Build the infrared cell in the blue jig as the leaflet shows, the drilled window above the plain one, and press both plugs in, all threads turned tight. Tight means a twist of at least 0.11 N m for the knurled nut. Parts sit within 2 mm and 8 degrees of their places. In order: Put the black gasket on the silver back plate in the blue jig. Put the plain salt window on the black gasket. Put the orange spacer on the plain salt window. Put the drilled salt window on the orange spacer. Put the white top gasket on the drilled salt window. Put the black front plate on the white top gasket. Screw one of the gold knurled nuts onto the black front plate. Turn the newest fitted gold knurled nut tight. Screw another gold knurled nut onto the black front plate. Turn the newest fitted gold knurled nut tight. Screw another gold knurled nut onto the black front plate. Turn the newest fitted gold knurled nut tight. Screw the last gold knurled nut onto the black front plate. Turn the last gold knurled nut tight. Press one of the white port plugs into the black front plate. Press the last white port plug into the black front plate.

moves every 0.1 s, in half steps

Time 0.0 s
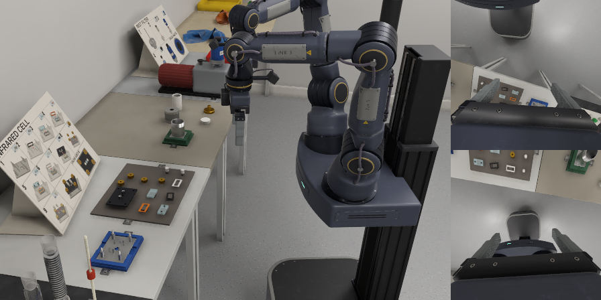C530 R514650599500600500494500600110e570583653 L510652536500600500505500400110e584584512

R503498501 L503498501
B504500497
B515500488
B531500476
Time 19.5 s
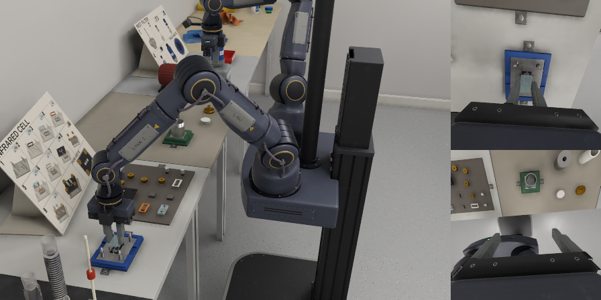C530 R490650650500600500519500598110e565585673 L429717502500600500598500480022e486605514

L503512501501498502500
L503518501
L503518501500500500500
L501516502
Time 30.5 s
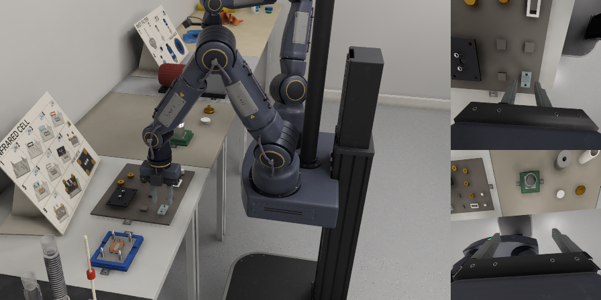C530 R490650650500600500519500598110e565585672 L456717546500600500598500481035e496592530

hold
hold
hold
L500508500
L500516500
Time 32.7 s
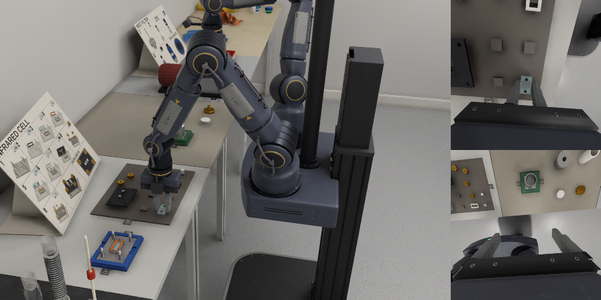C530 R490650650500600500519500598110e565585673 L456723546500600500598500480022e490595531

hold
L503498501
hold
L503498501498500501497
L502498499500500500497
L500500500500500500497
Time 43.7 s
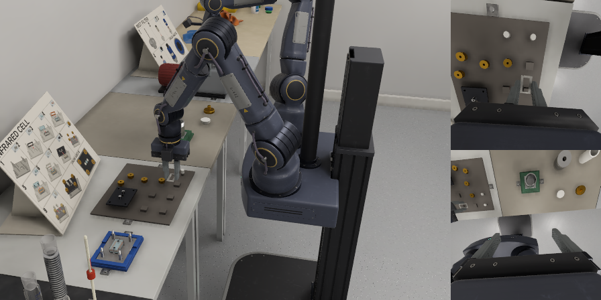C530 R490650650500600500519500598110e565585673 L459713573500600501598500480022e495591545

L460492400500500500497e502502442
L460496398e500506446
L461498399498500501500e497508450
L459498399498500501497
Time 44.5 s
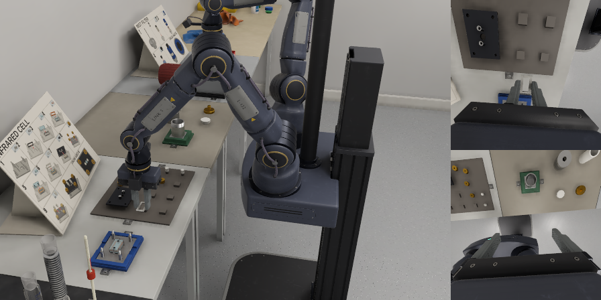C530 R490650650500600500519500598110e565585673 L442712532500600501598500480022e494594525

L461498402498498501497
L460498400500498500497
L463498405500500500497
L462502408498500501497
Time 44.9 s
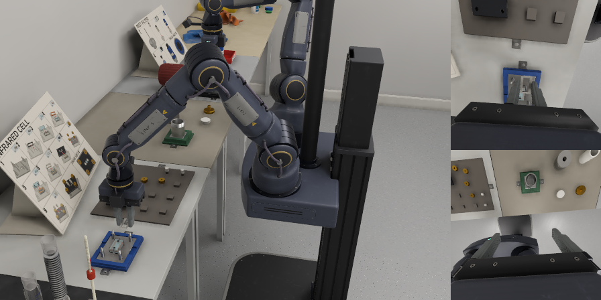C530 R490650650500600500519500598110e565585673 L433712512500600501598500481022e491599518

L472512428498500501497
L480524449500500500497
L490526473500500500497
L496520490
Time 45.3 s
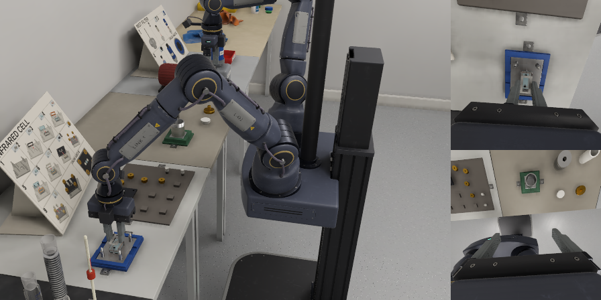C530 R490650650500600500519500598110e565585673 L430716502500600501598500481022e486604514

L500508500498500501497
L503502501
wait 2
L501498502500500500497
L501498502500500500497
L501498502500500500497
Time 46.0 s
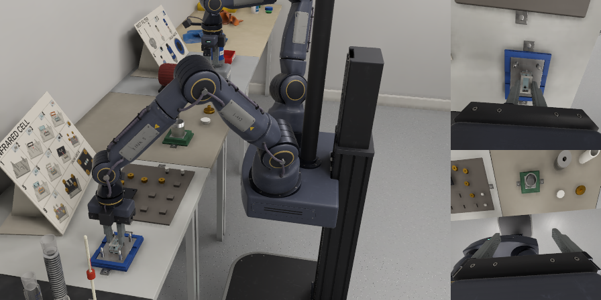C530 R490650650500600500519500598110e565585673 L429717502500600500598500481022e486605514

L501498502500500500497
L501498502500500500497
L501498502500500500497
L503498501501500502497
L503498501501500502497
L503502501500500500500
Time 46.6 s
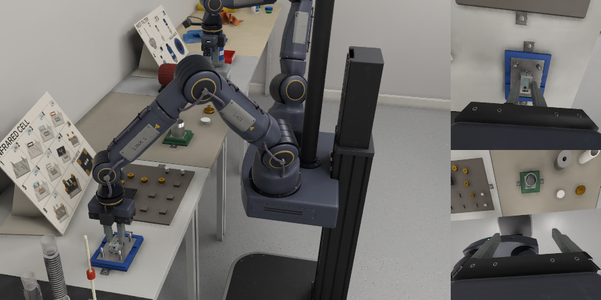C530 R490650650500600500519500598110e565585673 L430717503500600500598501481022e486605514

L503506501
L503510501
L503510501
L502508499
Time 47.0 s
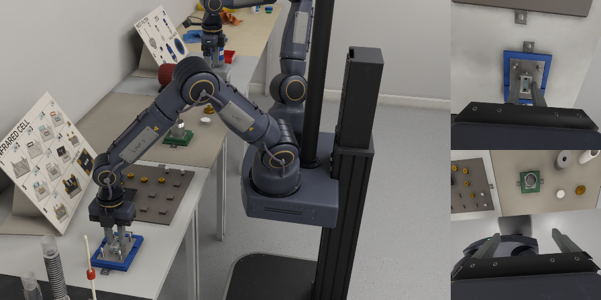C530 R490650650500600500519500598110e565585673 L430719503500600500598500481022e485606514

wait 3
L501498502500500500510
L501498502500500500506
hold
L503498501
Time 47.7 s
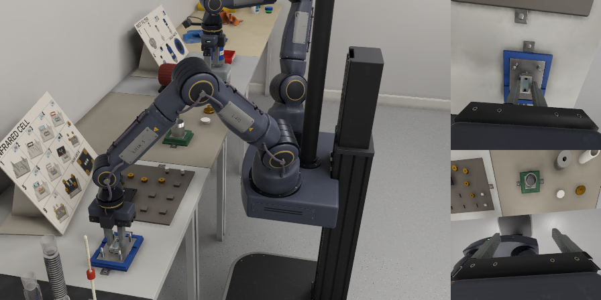C530 R490650650500600500519500598110e565585673 L430720502500600500598500481028e484606514

hold
hold
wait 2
L500484500
L500470504500500500540
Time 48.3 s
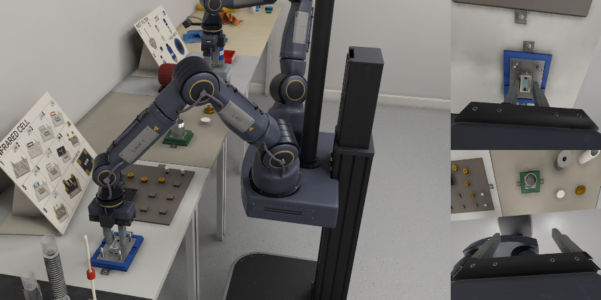C530 R490650650500600500519500598110e565585673 L429718502500600500598500481028e485606514

L497458530500500500540
L496460561500500500540
L490472591498500501540
L490490602500498500540e492492536
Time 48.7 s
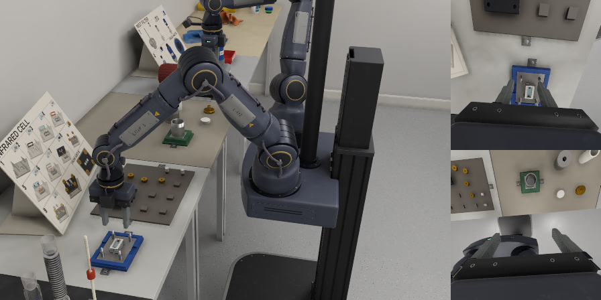C530 R490650650500600500519500598110e565585673 L428712516500600500598500481056e487601519

L488500611500500500532e484500538
L487502609500500500500
L487502612
L488502611
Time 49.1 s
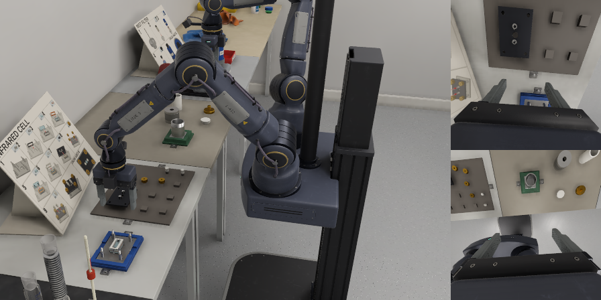C530 R490650650500600500519500598110e565585673 L425712538500600500598500481081e484601528

L487502609
L489504601
L490510586
L493514565
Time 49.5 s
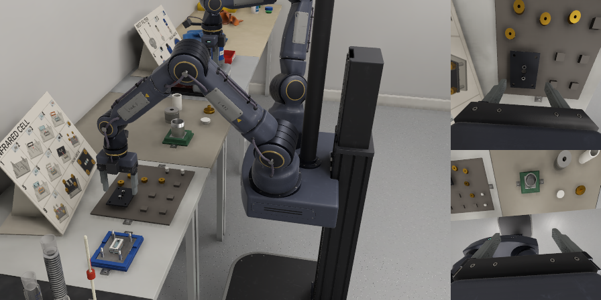C530 R490650650500600500519500598110e565585673 L422714557500600499598500481081e479603539

L495518538501498502500
L501518516
hold
L502502499
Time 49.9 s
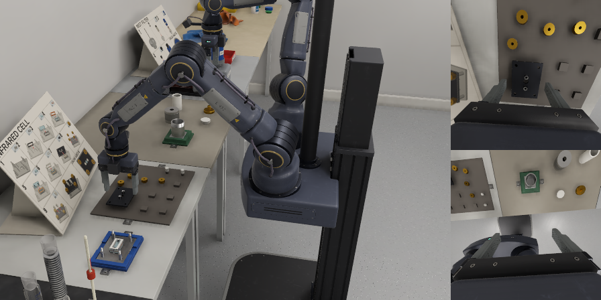C530 R490650650500600500519500598110e565585673 L422717561499600500598501482081e477605542

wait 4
L502500499
hold
hold
hold
L502506499
L502514499
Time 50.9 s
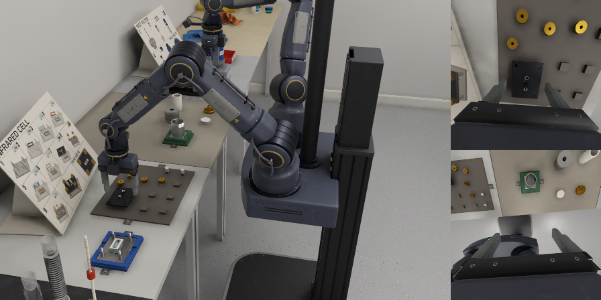C530 R490650650500600500519500598110e565585673 L422718561499600500598501482081e477605542

L503522498
L502524499
L502522499
L502514499
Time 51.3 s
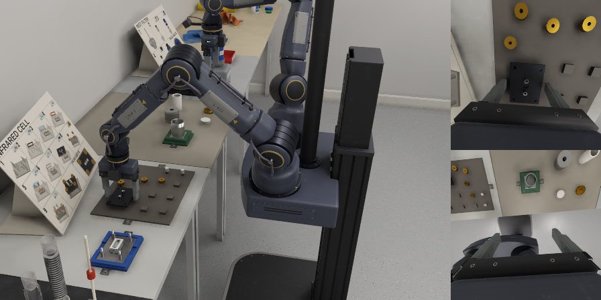C530 R490650650500600500519500598110e565585673 L422723561500600500598500482081e475608543

hold
L500500500
L500498500
L500498500500500500481
hold
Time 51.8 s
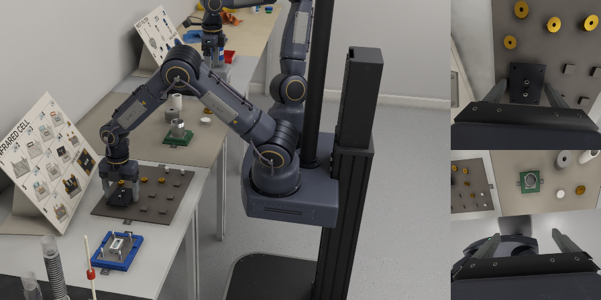C530 R490650650500600500519500598110e565585673 L422723561500600500598500482081e474608543

hold
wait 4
L503498501500500500493
L503498501500500500504
hold
